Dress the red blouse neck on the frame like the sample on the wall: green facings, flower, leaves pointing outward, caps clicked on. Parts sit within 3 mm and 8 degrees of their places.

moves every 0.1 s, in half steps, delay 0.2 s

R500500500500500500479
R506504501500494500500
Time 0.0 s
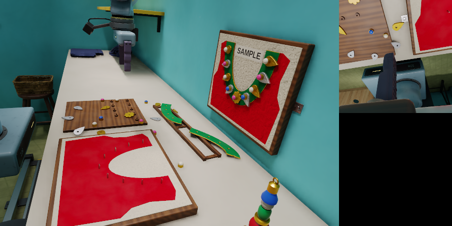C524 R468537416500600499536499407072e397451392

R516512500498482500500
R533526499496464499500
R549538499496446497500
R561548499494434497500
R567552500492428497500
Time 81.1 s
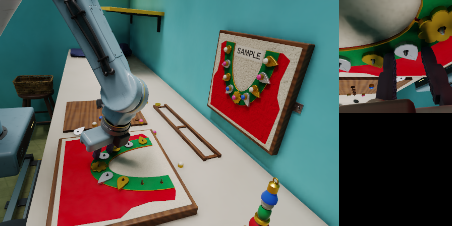C524 R465588374471593523435499424031e432473369

hold
R500494500
R500486502498502500503
R492478511496510501500
R480474523491522505500
R466480537485542508500
R454492552480558509500
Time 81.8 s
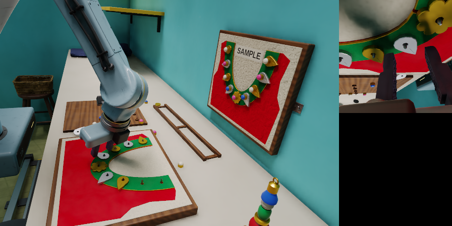C524 R463584375471593522431496427034e429469373

R447500561476568511500
R444502563476570511500
R444504563476572509500
R443504560478572509500
R445506559480570509500
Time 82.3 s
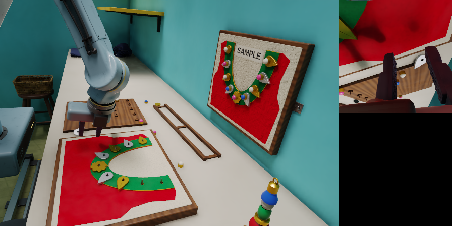C524 R450583390475595518404479479034e420462389

R449510555481564507500
R457522544485550506500
R467530530492534503500
R482530515496516501500
R491522507
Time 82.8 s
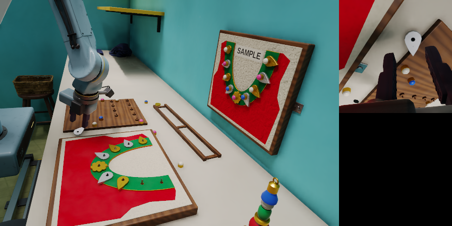C524 R437587404479597514410475536034e417461402

R498512502
hold
R500500500
hold
R500502500
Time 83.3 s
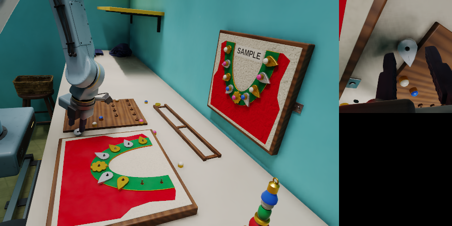C524 R435591405479597514412476540034e419463402

R498512502500502502500
R497522504497504504500
R495524503e522516499
R495520503e519512493
R496510501
hold
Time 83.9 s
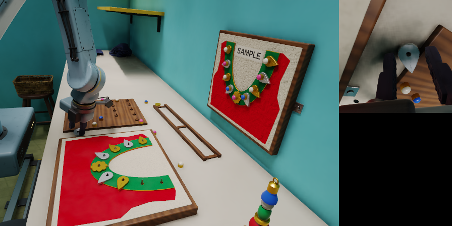C524 R434595406478597513413475542034e424466402

hold
R500500500500500500487
hold
hold
hold
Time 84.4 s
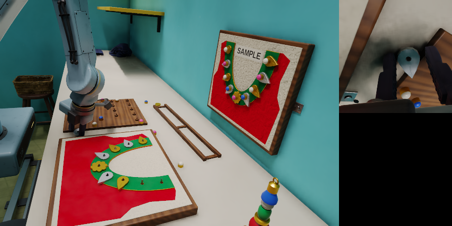C524 R434596406478597513413475542028e424466402

hold
hold
R500500500500500500490
hold
hold
hold
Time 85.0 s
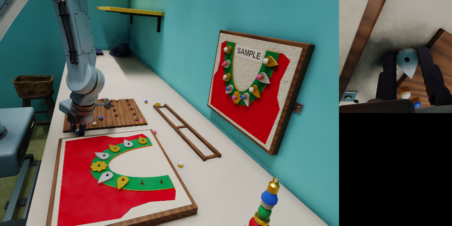C524 R434596406478597513413475542025e424466402

R502494500
R504484499
R509466495
R513452492502496500500
R518450486505484497500
R525460479507470493500
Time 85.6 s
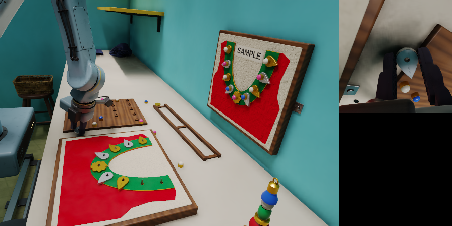C524 R435590406478597513413475542025e418462402

R531474470512450490500
R536490463514436486500
R538498459514426484500
R538500459514426484500
R538500459514426484500
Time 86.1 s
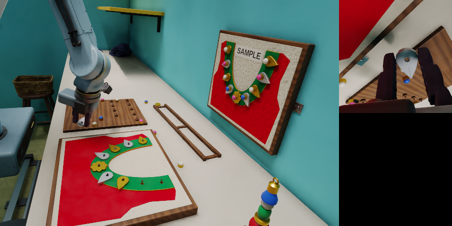C524 R443583398481597515402481499025e416460393

R538500459513424484500
R538500459513424482500
R538500459513424482500
R537498457513424482500
R538498461511424483500
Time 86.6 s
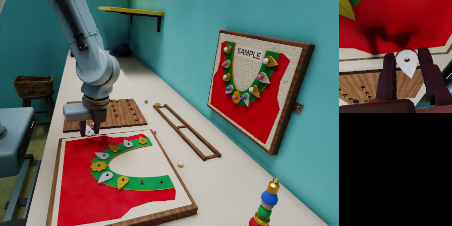C524 R454583387485598516425499434025e419462380

R538500461509424483500
R538500459509424481500e506514442
R537500457511424481500
R536500459509426481500
R538500461507426481500
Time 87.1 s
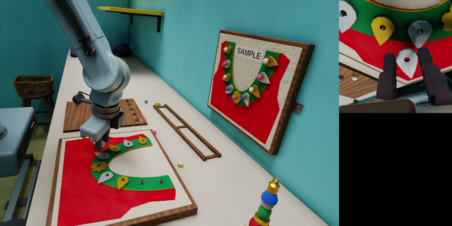C524 R464583376489598517489515402025e422466365

R538498459507424481500
R539500457507422481500
R538500459507424481500
R536500461507426481500
R536498459505424481500
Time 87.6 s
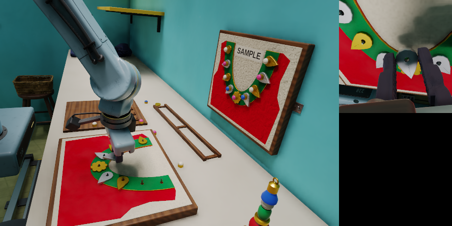C524 R474583365494598518558518421025e422471351

R538498459503424480500
R538500459503424480500
R534504463503430482500
R529506468502440484500
R521508479502458488500
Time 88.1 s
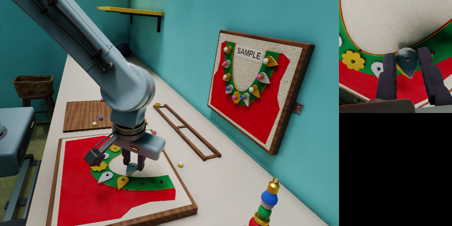C524 R484583354498598519598507479025e423480338

R512508488501476492500
R505506495501490496500
hold
hold
hold
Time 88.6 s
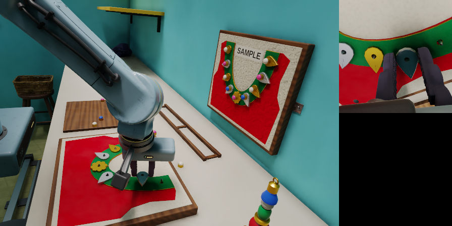C524 R488584350500598520600499506025e423483333

hold
R498504500502500502500
R498508500
R500512500502502500500
R500512502
R500512500
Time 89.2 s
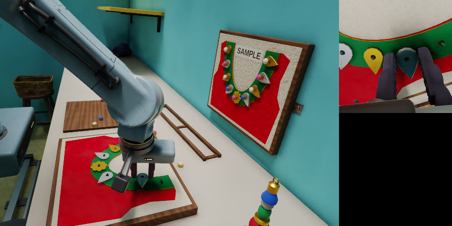C524 R488586350499598521600500506025e424484333

R500510500
R500510500
R500508500
hold
hold
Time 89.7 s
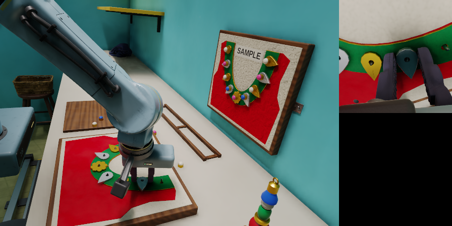C524 R488589350499598522600499505025e425486332

hold
R500500500500498500510
R500500500500498500505
R500500500500500500500
hold
hold
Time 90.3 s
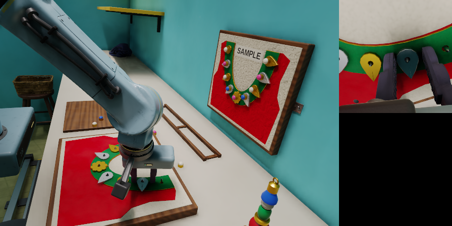C524 R488589350499598522600499506031e425486332

hold
R500496500
R500490500
R500482500
R500478500
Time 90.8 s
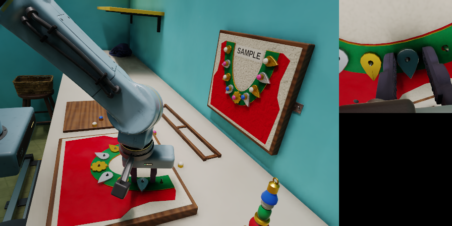C524 R488588350499598522600499506031e425485332

R500480500
R500484500
hold
hold
R500500500
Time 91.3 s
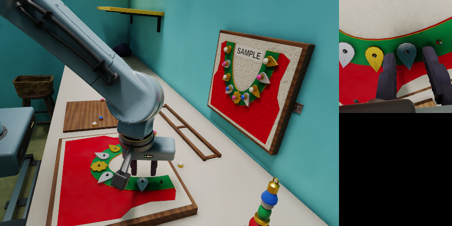C524 R488583350499598522600499506031e423483333

hold
B500501500
B500509500
B500524500
B500539500
B501547500
B501549500
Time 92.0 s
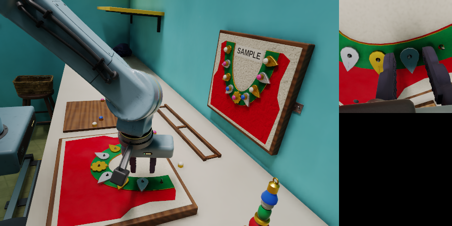C524 R486583356499598522600500506031e420483342

B500542500
B500528500
B500512500
hold
hold
